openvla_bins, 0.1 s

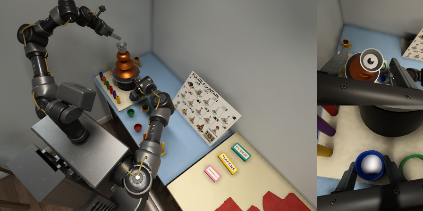R -186 -78 1327, -44 21 87, 60 -65 46, 53. L -258 -427 1068, 57 9 81, 56 69 -47, 86. Base. Camera 1867, 4 -55 -83

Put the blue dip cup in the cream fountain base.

128 128 128 128 128 128 105 128 128 128 128 128 128 200 128 128 128
